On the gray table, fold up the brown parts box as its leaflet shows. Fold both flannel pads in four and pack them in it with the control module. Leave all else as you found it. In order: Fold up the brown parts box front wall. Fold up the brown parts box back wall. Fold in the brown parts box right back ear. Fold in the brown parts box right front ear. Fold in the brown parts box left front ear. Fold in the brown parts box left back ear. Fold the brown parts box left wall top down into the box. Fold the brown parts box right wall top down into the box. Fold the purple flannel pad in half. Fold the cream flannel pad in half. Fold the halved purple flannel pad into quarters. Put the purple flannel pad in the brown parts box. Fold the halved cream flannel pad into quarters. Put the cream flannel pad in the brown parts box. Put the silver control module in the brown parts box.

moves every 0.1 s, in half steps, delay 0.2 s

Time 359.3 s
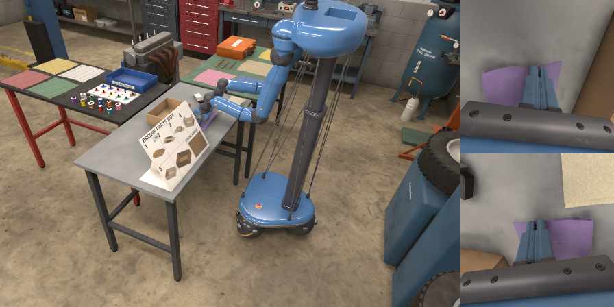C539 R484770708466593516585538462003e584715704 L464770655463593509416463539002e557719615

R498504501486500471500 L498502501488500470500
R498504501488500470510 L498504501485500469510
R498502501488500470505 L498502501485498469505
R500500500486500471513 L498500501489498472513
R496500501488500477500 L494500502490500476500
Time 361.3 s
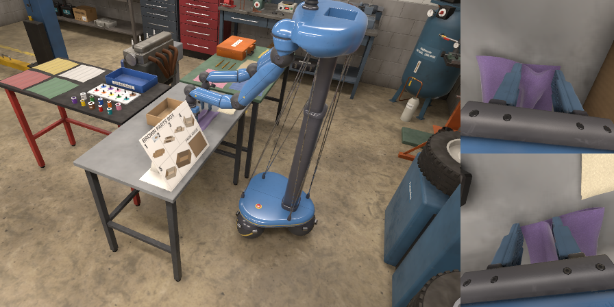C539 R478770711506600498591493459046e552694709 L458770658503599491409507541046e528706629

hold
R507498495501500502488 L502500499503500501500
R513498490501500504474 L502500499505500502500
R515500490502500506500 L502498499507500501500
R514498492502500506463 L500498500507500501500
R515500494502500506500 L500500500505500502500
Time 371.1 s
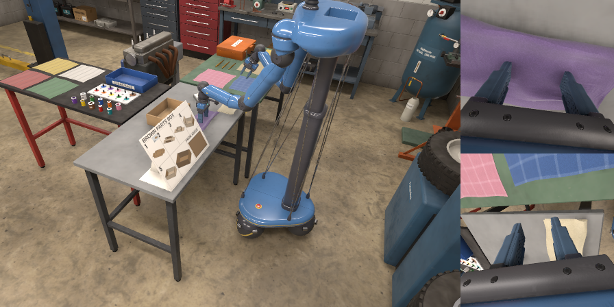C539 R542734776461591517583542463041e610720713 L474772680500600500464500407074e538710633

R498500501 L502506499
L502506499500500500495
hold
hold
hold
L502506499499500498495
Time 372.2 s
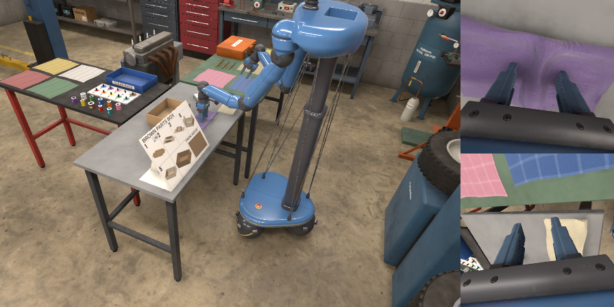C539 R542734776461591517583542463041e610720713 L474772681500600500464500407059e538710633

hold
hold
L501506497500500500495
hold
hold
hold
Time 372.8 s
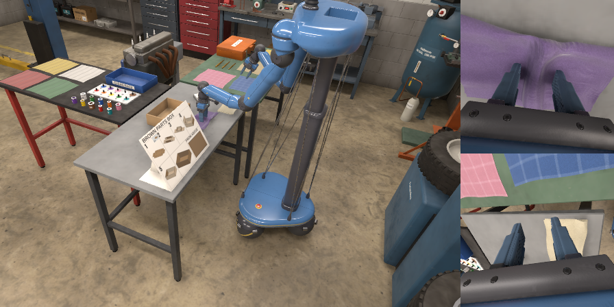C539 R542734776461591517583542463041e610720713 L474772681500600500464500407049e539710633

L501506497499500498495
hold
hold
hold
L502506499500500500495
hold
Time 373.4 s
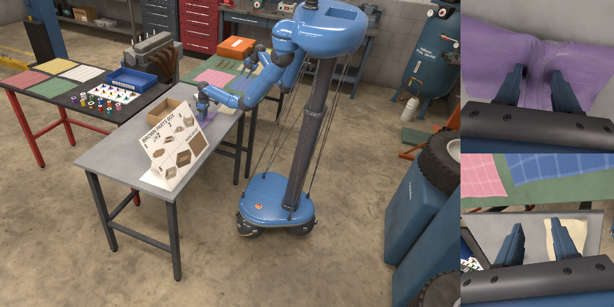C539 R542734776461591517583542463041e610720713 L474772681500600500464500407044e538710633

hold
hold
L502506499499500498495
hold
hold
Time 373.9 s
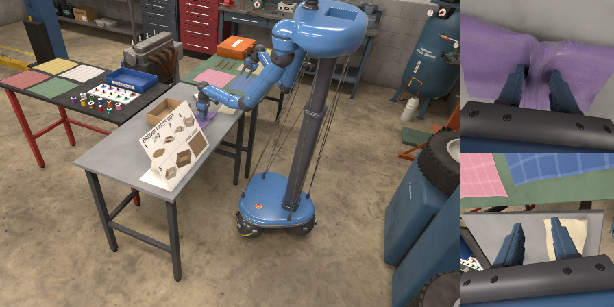C539 R542734776461591517583542463041e610720713 L474772681500600500465500407034e538710633

hold
L501506497500502500494
hold
hold
hold
L502506499500500500495
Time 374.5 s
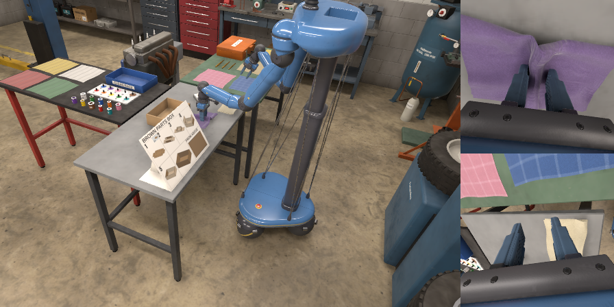C539 R542734776461591517583542463041e610720713 L474772681500600500464500407029e538710633

hold
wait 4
L501506497499500498495
hold
hold
hold
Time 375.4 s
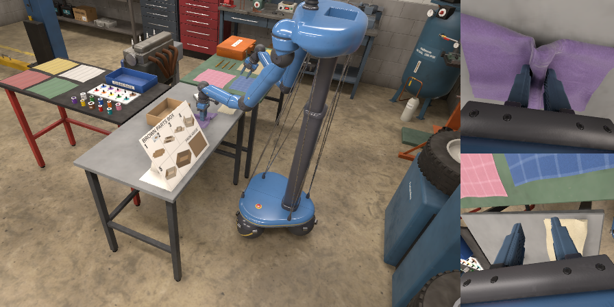C539 R542734776461591517583542463041e610720713 L474772681500600500464500407024e538710633

hold
hold
L502504499500500500494
hold
hold
hold
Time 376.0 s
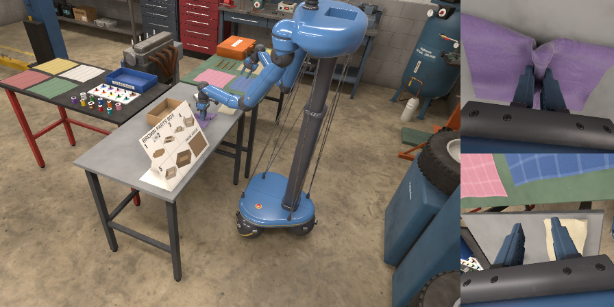C539 R542734776461591517583542463041e610720713 L474772681500600500464500407015e538710633

L502504499500500500494
hold
hold
hold
L502504499499500498493
hold
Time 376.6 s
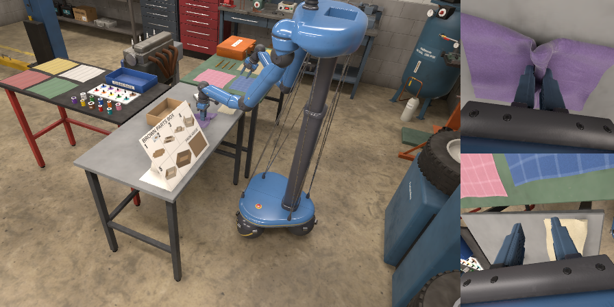C539 R542734776461591517583542463041e610720713 L474772681499600500464500407014e539710633

L500504500500500500494
L500502500500500500494
L502502499500500500494
hold
L502502499
hold
L502500499
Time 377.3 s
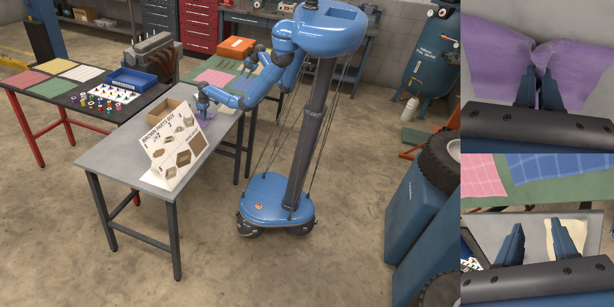C539 R542734776462591517583542463041e610720713 L474771681499600500464500407011e539710633

hold
hold
hold
L500500500
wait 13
L499498498
hold
L500496500
hold
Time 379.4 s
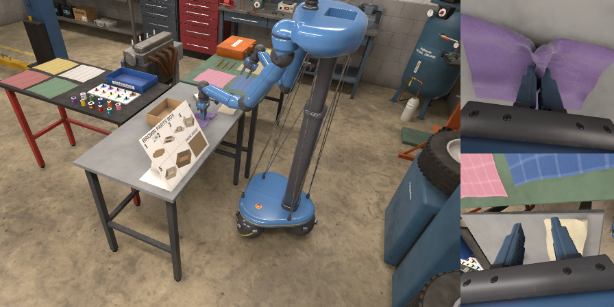C539 R542734776462591517583542463041e610720713 L474771681500600500464500407010e539711633

L500494500
L500492500
L500492500
L500494500
L500494500
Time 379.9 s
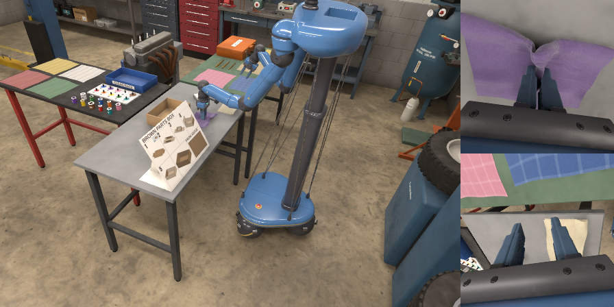C539 R542734776462591517583542463041e610720713 L474769680500600500464500407010e539711633

L500492500
L500492500
L500492500
L500494500
L500496500
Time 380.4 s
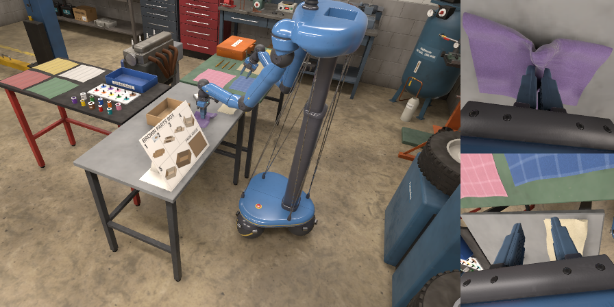C539 R542734776462591517583542463041e610720713 L474768680500600500464500407010e539711633

hold
hold
hold
L502492499
L502486499
L500482500
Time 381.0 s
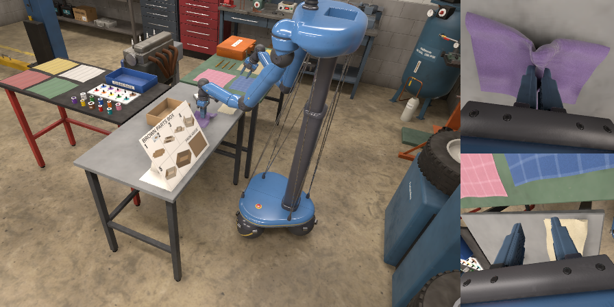C539 R542734776462591517583542463041e610720713 L474767681500600500464500407010e539710633

L500480500
L500478500501500502500
L500478500
L500478500501500502500
L500478500
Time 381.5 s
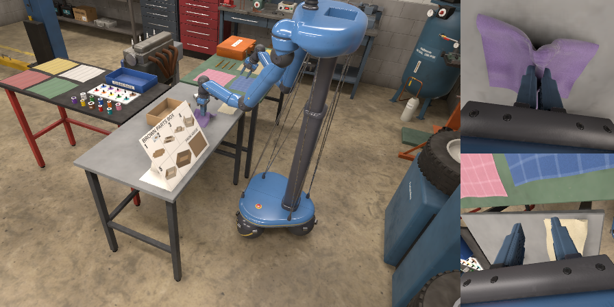C539 R542734776462591517583542463041e610720713 L474762681499600500464500407010e539711633

L502478499503500501500
L500478500
L500486500501500502500
hold
hold
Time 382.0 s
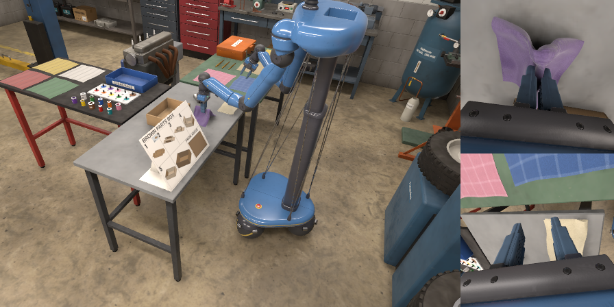C539 R542734776462591517583542463041e610720713 L474756680498600502464501407010e539711633

hold
hold
L500486500501500504500
L500472500503500507500
L502466499503500507500
L499466498503498507500
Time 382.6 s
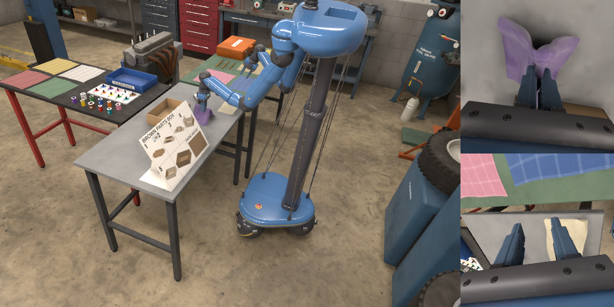C539 R542734776462591517583542463041e610720713 L474753681495600502464501407010e540711632

L497468499506492509500
L495470498508484510500
L495470498508480510500
L495470498507480508500
L492476497507476506500
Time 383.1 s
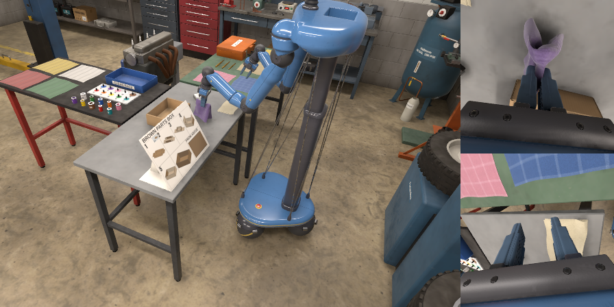C539 R542734776462591517583542463041e610720713 L474745680487599506470502405010e542712631

L490482496508470503500
L490484497510470503500
L490484497510470504500
L490484496510470504500
L490484496510470503500
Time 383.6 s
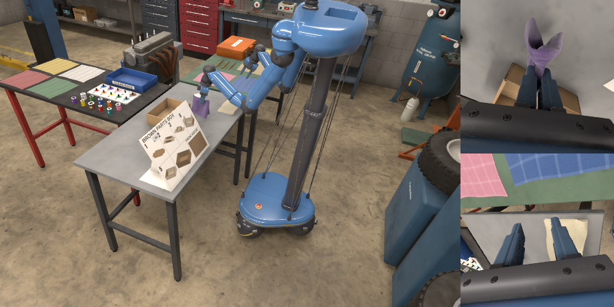C539 R542734776462591517583542463041e610720713 L471739680479597510497510401010e542713630

L490484497510470503500
L490484497510470503500
L490486496510470503500
L487488494511470500500
L484488493513470499500
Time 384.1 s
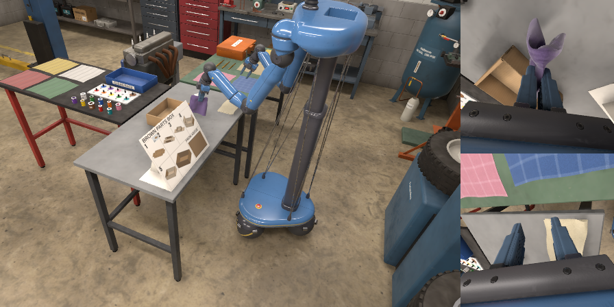C539 R542734776462591517583542463041e610720713 L469735679474596512523518404010e542713629

L484488493511470500500
L486488493511470500500
L485486495511470500500
L485486495511470500490
L485488495511470500500
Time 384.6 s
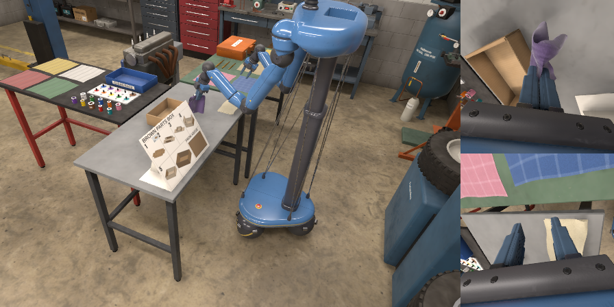C539 R542734776462591517583542463041e610720713 L464731677470594514552529419006e541713629

L484488493513472501500
L486490493511474500500
L494494496506484500500
hold
L500500500500498500500
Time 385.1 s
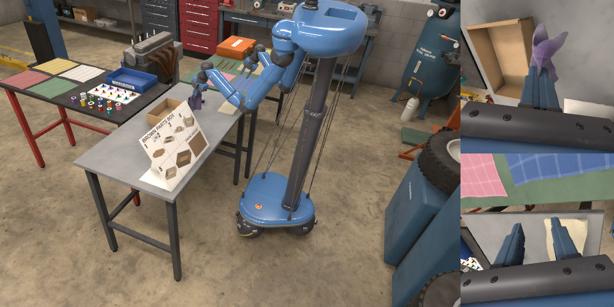C539 R542734776462591517583542463041e610720713 L460728675466593516571536439003e540712629

hold
hold
hold
hold
hold
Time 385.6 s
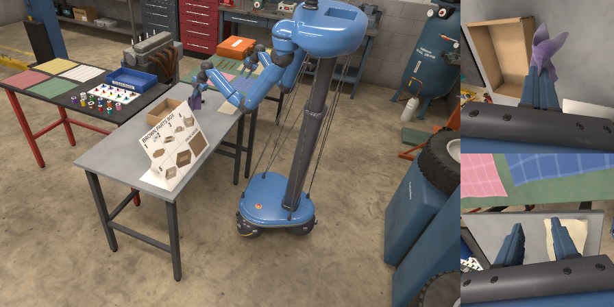C539 R542734776462591517583542463041e610720713 L460728675466593515571536440003e539712629

hold
hold
hold
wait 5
L477492496505492502500
L452484493510482504500
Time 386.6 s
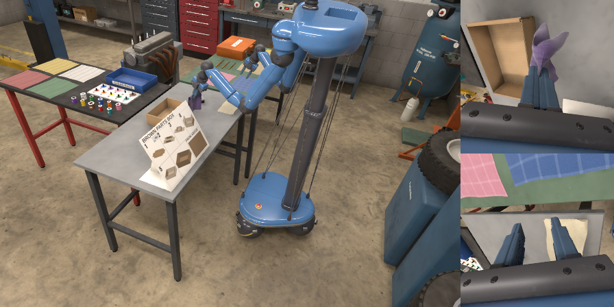C539 R542734776462591517583542463041e610720713 L460728675466593515571536440003e539712629

L442482491513480506500
L442482491513480506500
L443482493512478504500
L441482493513480506500
L434486496510488509500
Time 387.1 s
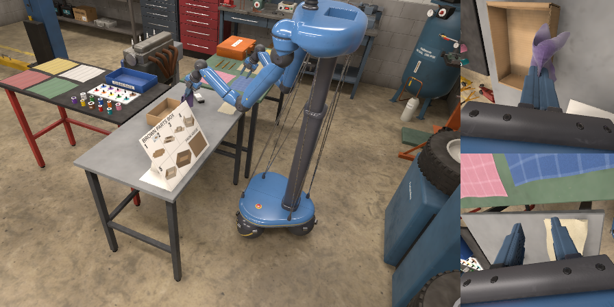C539 R542734776462591517583542463041e610720713 L449725674460590518578543454003e534709629

L425492500507496512500
L420492500506500515500
L418494501506500515500
L418494501506500515500
L421494502507500517500
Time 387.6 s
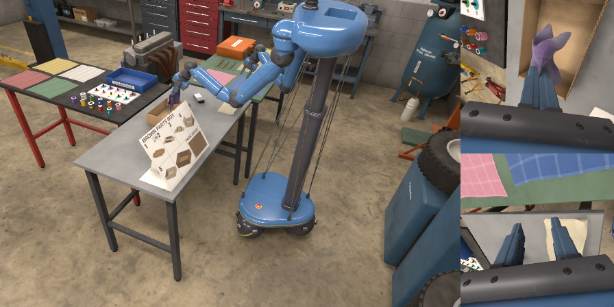C539 R542734776462591517583542463041e610720713 L427722673450584522577554466003e524704630

L434496512507500517500
L445498518507500517500
L449500523507500519500
L451502524507502519500
L455504522507502517500
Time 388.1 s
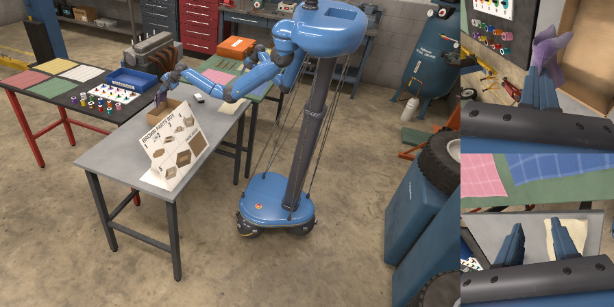C539 R542734776462591517583542463041e610720713 L408721676439574527568567470003e516697631

L458506519507500517500
L460508518507500517500
L462510518507500517500
L462520518507500517500
L468528517506500515500
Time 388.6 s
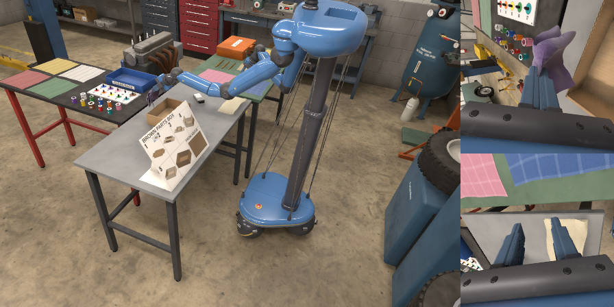C539 R542734776462591517583542463041e610720713 L395723681428562532557578475003e512693633

L482520509504500509500
L495508504
hold
hold
L502498499
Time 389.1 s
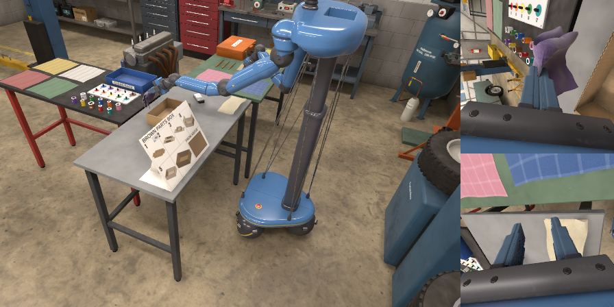C539 R542734776462591517583542463041e610720713 L389728684423555534550584478003e508689634

hold
hold
hold
hold
hold
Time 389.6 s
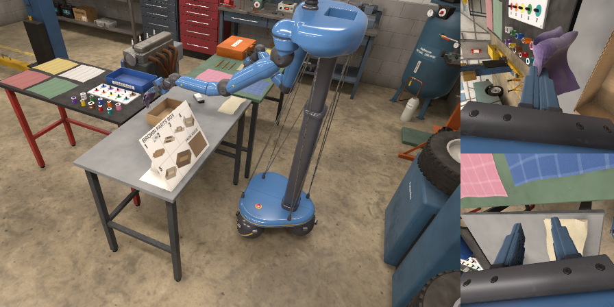C539 R542734776462591517583542463041e610720713 L390727684423555534550584478003e508689634

hold
hold
hold
hold
hold
hold
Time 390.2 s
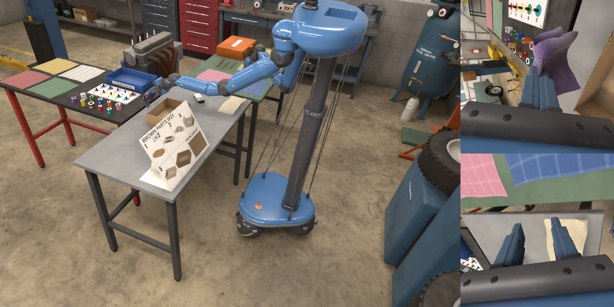C539 R542734776462591517583542463041e610720713 L390727684423555534550584478003e508689634

L496510501502500506500
L494522502505500507500
L500530500504500505500
L509532494501500502500
L522536489497500499500
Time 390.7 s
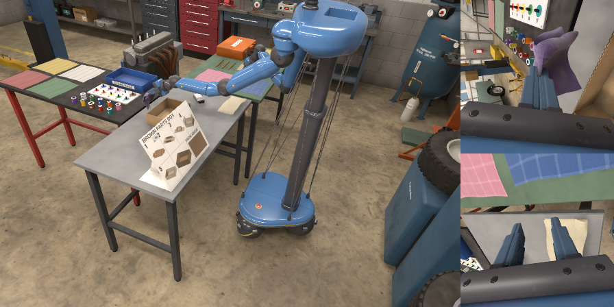C539 R542734776462591517583542463041e610720713 L389730685422552535548585479003e508688634

L533538485498500494500
L541540484496500491500
L545540482496500491500
L545544482496500489500
L544546480494500485500
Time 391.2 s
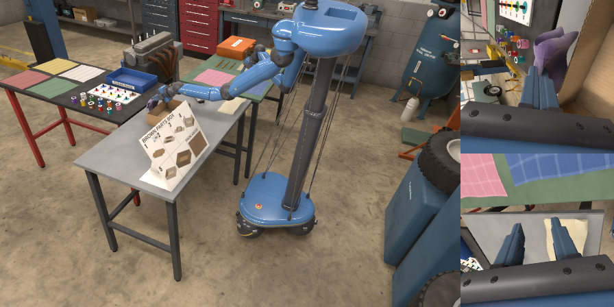C539 R542734776462591517583542463041e610720713 L394739682423554534550584478003e513694632

L546546479490500480500
L548542479488500477500
L548538479489500472500
L546536479488500470500
L544532480486500471500
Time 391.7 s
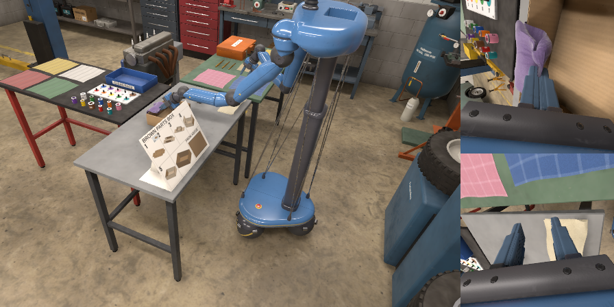C539 R542734776462591517583542463041e610720713 L408753676434569529563572472003e520701629

L540530482486500471500
L535528486489500472500
L532524487490500474500
L518514491493500483500
hold
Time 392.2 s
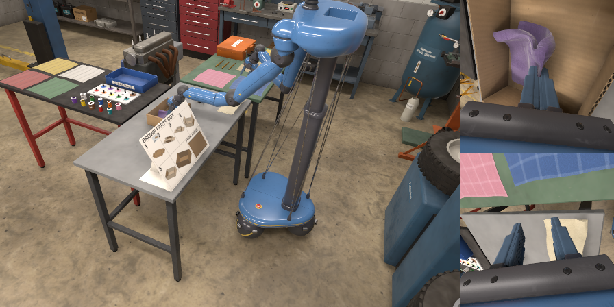C539 R542734776462591517583542463041e610720713 L419761671453586521578552465003e520701629

L502500499
hold
L502500499
L507506497
L513514495
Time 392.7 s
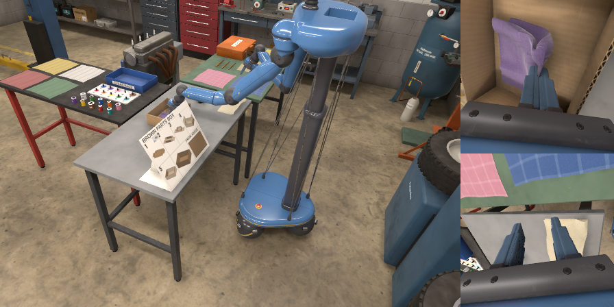C539 R542734776462591517583542463041e610720713 L422764670462591517583542463003e518699630

L511518496499500498500
L504514499499500496510
L500510500499500496506
L498506501499500496513
L496502501499500496500
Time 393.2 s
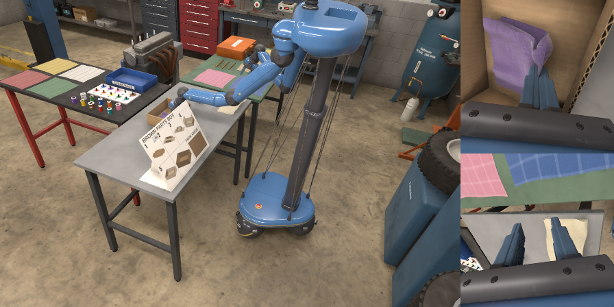C539 R542734776462591517583542463041e610720713 L424767669463591517583541463003e519700629

L496500501499500496509
L498496501498500494500
L502492499
L506484498499500498500
L509478496
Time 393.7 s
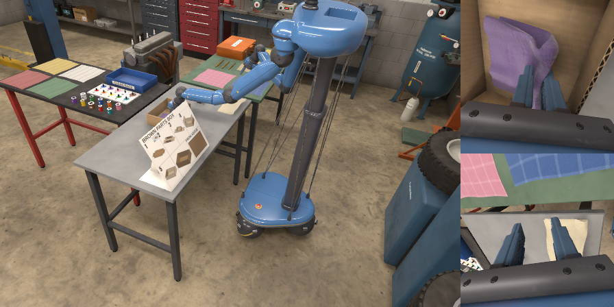C539 R542734776462591517583542463041e610720713 L423768669466593516585538463016e516697631

L509472494
L510466494
L509460496
L510458498500500500504
L511452500
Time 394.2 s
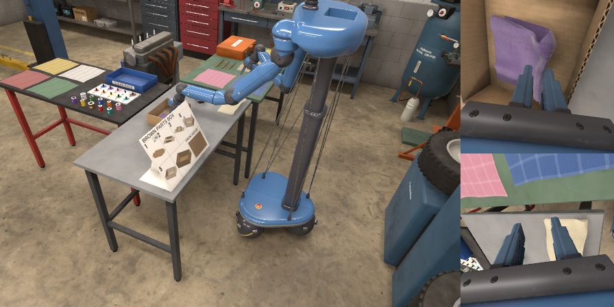C539 R542734776462591517583542463041e610720713 L425761668467593515585536462018e519700630

L512454502
L509472501
L503490501
L500498500
hold
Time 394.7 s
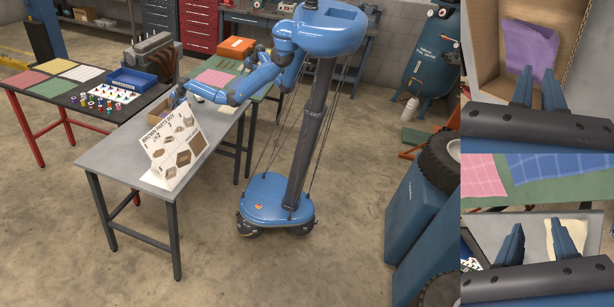C539 R542734776462591517583542463041e610720713 L428750668467593515585536462018e521702629

hold
hold
hold
L504512520497500497494
L507526538495500493488
L506536543496500491500
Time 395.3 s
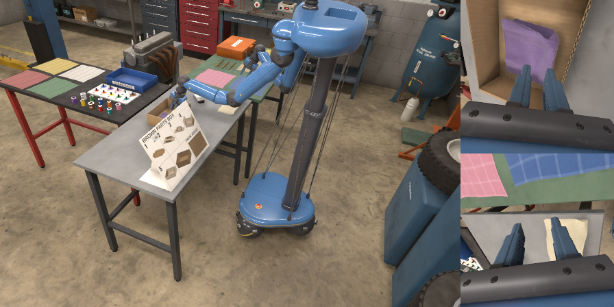C539 R542734776462591517583542463041e610720713 L428750668467593515585536462022e521702629

L505540539497500493487
L506542526498500494500
L504538511499500496500
L501522504
hold
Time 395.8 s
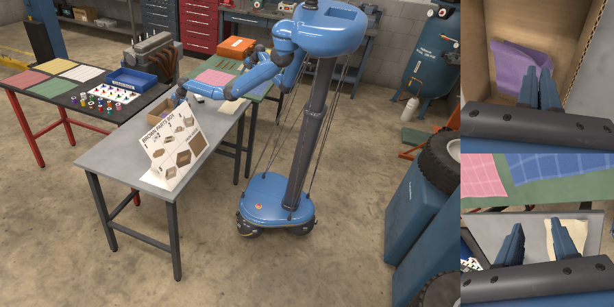C539 R542734776462591517583542463041e610720713 L430759678473596512587529461007e517696636

hold
hold
L500500500
L500504500
L500510500
L500510500
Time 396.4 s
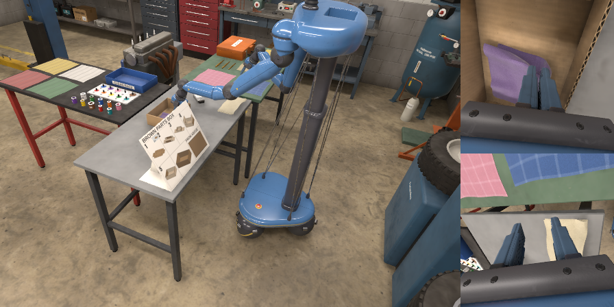C539 R542734776462591517583542463041e610720713 L430763678474596511588528461007e516695636

L500510500
L500510500
L500510500
L500510500
L502512499499500498500
